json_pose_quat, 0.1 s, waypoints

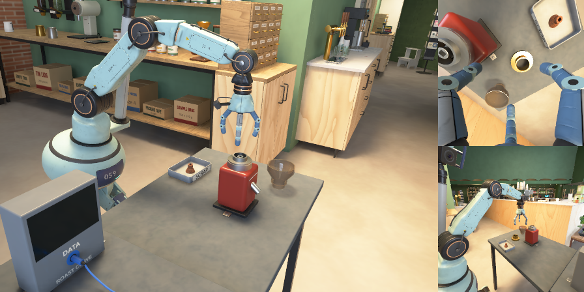R 551 116 204, 0 0 -100, -40 91 0, 110, tips 0 -63 147, 54 31 147, -55 31 146. Base. Camera 1003 -848 626, -44 80 -40, 86 50 5
{"arm": {"position": [0.551, 0.116, 0.204], "rotation": [0.000, 0.207, -0.978, 0.002], "gripper": 0.110, "thumb": [0.000, -0.063, 0.147], "index": [0.054, 0.031, 0.147], "middle": [-0.055, 0.031, 0.146]}, "base": [0.000, 0.000, 0.000]}

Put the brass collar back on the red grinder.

{"arm": {"position": [0.530, 0.153, 0.128], "rotation": [0.001, 0.235, -0.972, 0.002], "index": [0.055, 0.031, 0.146]}}
